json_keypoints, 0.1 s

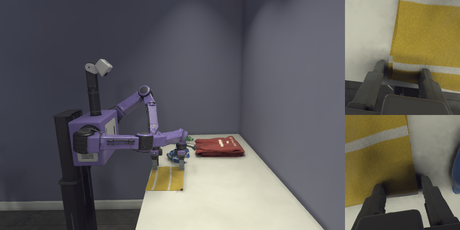R 543 100 818, 0 0 -100, 5 100 0, 53. L 371 110 818, 0 0 -100, -6 -100 0, 52. Base. Camera 528 -1280 1456, -2 98 -21, 100 2 -3
{"right": {"points": [542.8, 99.9, 937.6, 540.7, 63.4, 817.6, 544.6, 136.7, 817.7]}, "left": {"points": [371.3, 109.9, 937.9, 369.3, 74.5, 817.8, 373.5, 145.9, 818.0]}, "base": [0.0, 0.0, 0.000]}

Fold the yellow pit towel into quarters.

{"right": {"points": [541.9, 100.2, 932.9, 539.8, 63.7, 812.9, 543.7, 137.0, 813.0]}, "left": {"points": [371.3, 110.0, 932.8, 369.4, 74.5, 812.7, 373.7, 146.0, 812.9]}, "base": [0.1, 0.0, 0.000]}
